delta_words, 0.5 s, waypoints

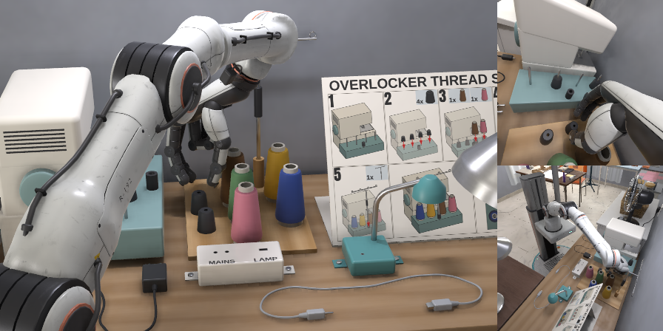R -99 669 1384, 0 98 -19, -87 9 48, 34, tips 22 39 177, 33 94 178, 9 94 178, -14 57 94, -31 56 84. Base. Camera 746, -1 43 90, 100 1 0

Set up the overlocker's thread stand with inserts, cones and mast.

R left 2 down 39 open 1t499499500r500500500l500500500 B500500500
